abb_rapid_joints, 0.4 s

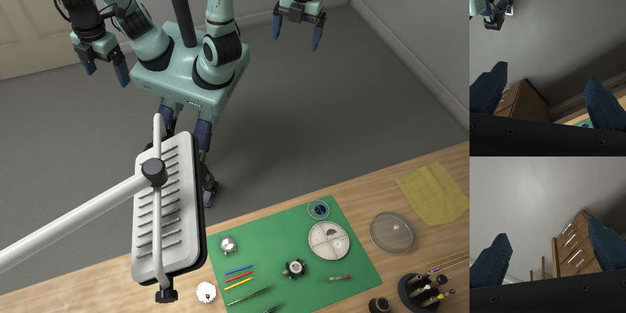R joints -50 22 -3 69 -20 97 45, 295 34 192, 0 0 -100, 0 100 0, 94. L joints 55 -32 -8 92 -5 98 -66, 15 432 235, 0 0 -100, 0 100 0, 94. Torso joints 243. Camera 782 622 828, -51 -24 -82, -43 90 0
T_ROB_R: MoveAbsJ [-50.1,21.9,-2.9,69.2,-19.8,96.8,44.6], vmax, fine, tool0;
T_ROB_R: g_MoveTo 94.0;
T_ROB_L: MoveAbsJ [54.8,-32.2,-7.9,91.9,-4.6,97.8,-65.6], vmax, fine, tool0;
T_ROB_L: g_MoveTo 94.0;
Set_torso [243.3];

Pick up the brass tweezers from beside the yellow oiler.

T_ROB_R: MoveAbsJ [-48.8,21.6,-0.7,69.6,-19.5,97.7,45.6], vmax, fine, tool0;
T_ROB_L: MoveAbsJ [41.4,-33.2,-11.4,90.6,-11.7,100.6,-58.1], vmax, fine, tool0;
Set_torso [283.8];
